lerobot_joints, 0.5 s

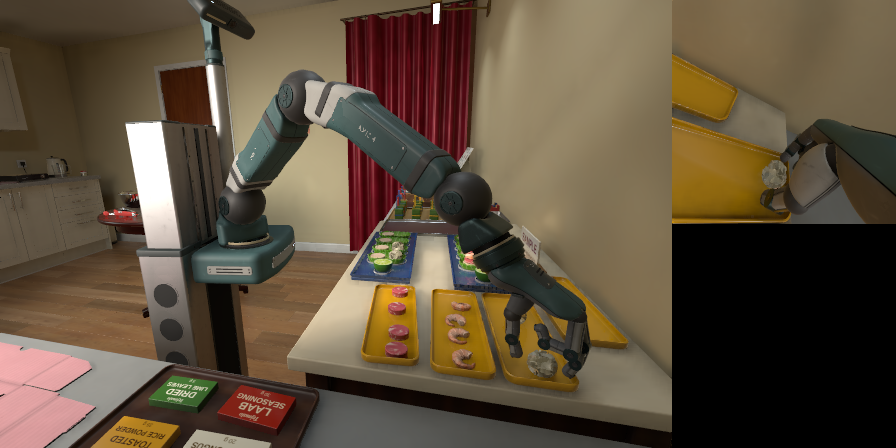R joints 35 43 82 19 0, 631 -375 28, 0 0 -100, 82 -57 -1, 29, tips 15 16 125, 15 77 126, 7 44 74. Torso joints 519. Base. Camera 424 -799 314, -15 96 -23, 99 14 -4
{"j1.pos": 34.6, "j2.pos": 42.7, "j3.pos": 81.8, "j4.pos": 18.8, "j5.pos": 0.2, "grip.pos": 30, "thumb_x.pos": 15.0, "thumb_y.pos": 16.4, "thumb_z.pos": 124.7, "index_x.pos": 15.1, "index_y.pos": 77.1, "index_z.pos": 125.9, "middle_x.pos": 6.7, "middle_y.pos": 43.7, "middle_z.pos": 73.9, "t1.pos": 519.4, "forward.pos": 0.0, "left.pos": 0.0, "turn_left.pos": 0.0}

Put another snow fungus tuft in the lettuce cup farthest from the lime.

{"j1.pos": 34.6, "j2.pos": 42.7, "j3.pos": 81.8, "j4.pos": 18.8, "j5.pos": 0.2, "grip.pos": 15, "thumb_x.pos": 15.1, "thumb_y.pos": 25.8, "thumb_z.pos": 124.7, "index_x.pos": 15.1, "index_y.pos": 64.5, "index_z.pos": 125.9, "middle_x.pos": 6.7, "middle_y.pos": 43.7, "middle_z.pos": 74.0, "t1.pos": 519.4, "forward.pos": -0.1, "left.pos": 0.0, "turn_left.pos": 0.0}
